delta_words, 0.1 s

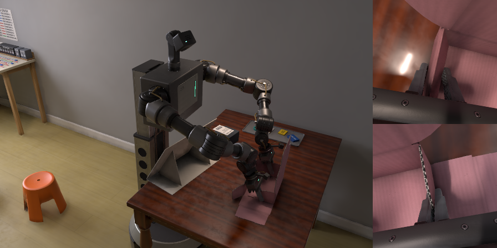R 385 1165 1296, 42 89 -20, -42 0 -91, 3. L 480 1143 1497, 36 92 -17, -42 -1 -91, 29. Base. Camera 1184, 0 50 87, 100 -1 0

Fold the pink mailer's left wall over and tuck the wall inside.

R left 1 down 11 near 1 ccw 1 tipleft 1 open 1 L right 7 down 4 away 5 tipright 1 close 29 B500500500
